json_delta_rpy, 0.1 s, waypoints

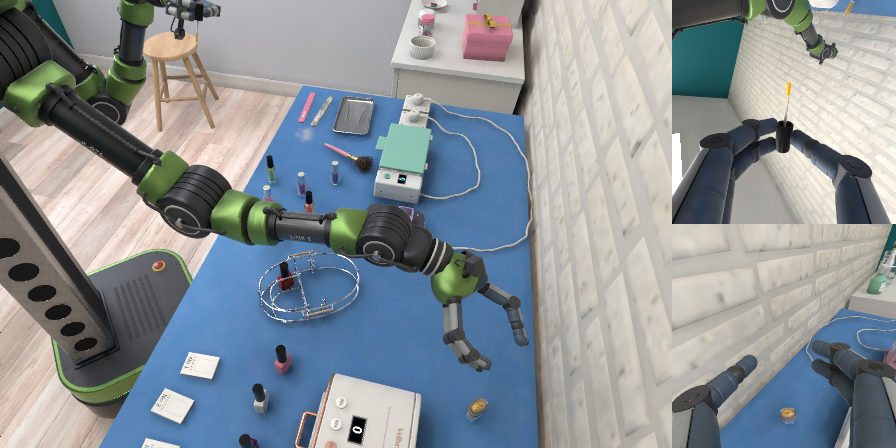R 563 -925 998, -3 -94 -34, -100 3 0, 59, tips 0 -38 145, 12 38 147, -12 38 147. L 431 -145 1226, -4 -99 14, 94 -9 -32, 11, tips 0 14 143, 12 -14 145, -12 -14 145. Camera 199 -1066 1609, 34 57 -74, 86 -51 0

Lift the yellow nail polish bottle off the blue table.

{"right": {"position": {"x": 7.1, "y": 5.3, "z": 0.5}, "rotation": {"roll": -0.2, "pitch": -0.4, "yaw": 0.4}, "grip": 0.46, "thumb": {"thumb_x": 0.0, "thumb_y": -0.5, "thumb_z": -0.2}, "index": {"index_x": 0.0, "index_y": -0.3, "index_z": 0.8}, "middle": {"middle_x": 0.0, "middle_y": -0.3, "middle_z": 0.8}}, "left": {"position": {"x": -4.6, "y": 29.4, "z": -14.7}, "rotation": {"roll": 6.8, "pitch": -17.6, "yaw": 2.2}, "grip": 0.00, "thumb": {"thumb_x": 0.0, "thumb_y": -19.5, "thumb_z": -8.6}, "index": {"index_x": 0.0, "index_y": 19.5, "index_z": -8.9}, "middle": {"middle_x": 0.0, "middle_y": 17.6, "middle_z": -7.6}}}
